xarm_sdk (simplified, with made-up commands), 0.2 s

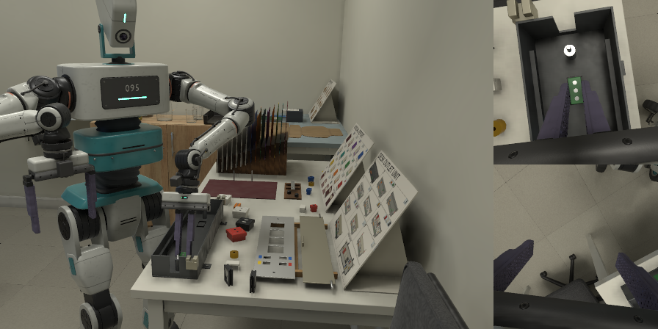R 359 -321 158, 0 0 -100, 0 100 0, 128. L 483 -55 26, 23 -26 -94, -76 -65 0, 19. Base. Camera 1400 -689 579, -70 67 -26, 69 73 1
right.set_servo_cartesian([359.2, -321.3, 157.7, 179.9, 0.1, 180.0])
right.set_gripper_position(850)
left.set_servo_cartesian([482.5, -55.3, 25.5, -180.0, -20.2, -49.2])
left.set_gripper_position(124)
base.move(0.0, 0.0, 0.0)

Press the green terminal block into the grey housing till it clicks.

right.set_servo_cartesian([360.0, -321.7, 158.0, 179.9, 0.0, 180.0])
left.set_servo_cartesian([481.3, -56.0, 28.6, -180.1, -19.9, -49.1])
left.set_gripper_position(0)
